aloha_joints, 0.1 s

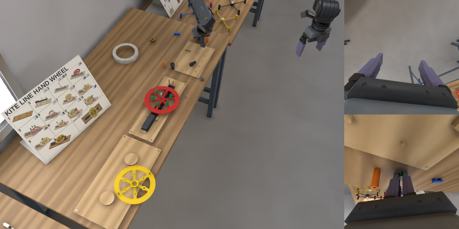R joints 13 41 -111 74 -28 -17 -56, -94 -292 817, -50 6 -86, -12 -99 0, 11. L joints 16 -10 -31 84 0 -103 32, 462 -18 1117, 0 0 -100, 0 100 0, 94. Torso joints 742. Base. Camera 1260 -938 2097, -55 20 -81, 34 94 0
[0.283, -0.173, -0.535, 1.469, 0.003, -1.800, 0.557, 1.00, 0.229, 0.711, -1.932, 1.291, -0.495, -0.296, -0.969, 0.12, 0.742, 0.000, 0.000, 0.000]

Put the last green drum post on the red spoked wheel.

[0.284, -0.175, -0.537, 1.466, 0.003, -1.798, 0.558, 1.00, 0.237, 0.776, -1.932, 1.380, -0.465, -0.336, -0.968, 0.00, 0.742, 0.000, 0.000, 0.000]
